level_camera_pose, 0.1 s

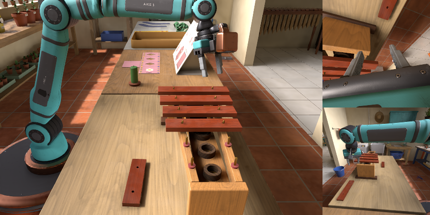R 193 311 841, 18 93 -32, 86 1 50, 62. Camera 506, 0 48 88, 100 0 0
R548578460518593468586501550062

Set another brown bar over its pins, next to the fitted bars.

R553585476511593464595501530062
